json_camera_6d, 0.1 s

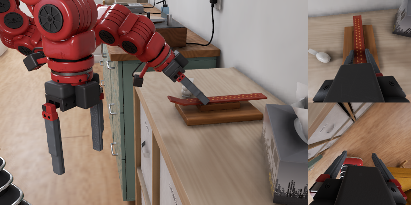R -127 88 591, -1 92 38, -56 31 -76, 80. L 122 -16 898, 69 60 40, 20 37 -91, 35. Camera 377, 0 -93 -38
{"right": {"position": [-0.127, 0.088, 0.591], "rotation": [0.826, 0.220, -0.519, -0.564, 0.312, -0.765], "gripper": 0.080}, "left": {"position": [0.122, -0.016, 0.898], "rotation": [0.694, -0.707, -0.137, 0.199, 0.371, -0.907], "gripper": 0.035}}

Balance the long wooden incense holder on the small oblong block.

{"right": {"position": [-0.127, 0.088, 0.591], "rotation": [0.826, 0.219, -0.520, -0.564, 0.312, -0.765], "gripper": 0.080}, "left": {"position": [0.123, -0.016, 0.899], "rotation": [0.693, -0.709, -0.132, 0.207, 0.371, -0.905], "gripper": 0.057}}
